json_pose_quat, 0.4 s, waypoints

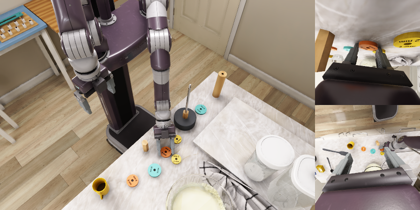R 275 -342 403, 0 0 -100, 0 100 0, 94. L 459 -222 19, 49 -51 -71, 72 70 0, 51. Base. Camera 697 -547 981, -37 43 -82, 78 63 -2
{"right": {"position": [0.275, -0.342, 0.403], "rotation": [0.001, 0.000, -1.000, -0.001], "gripper": 0.094}, "left": {"position": [0.459, -0.222, 0.019], "rotation": [0.352, 0.360, 0.851, -0.149], "gripper": 0.051}, "base": [0.000, 0.000, 0.000]}

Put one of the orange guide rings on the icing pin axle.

{"right": {"position": [0.274, -0.342, 0.403], "rotation": [0.000, 0.000, -1.000, -0.001]}, "left": {"position": [0.446, -0.206, 0.049], "rotation": [0.353, 0.359, 0.851, -0.149], "gripper": 0.041}}
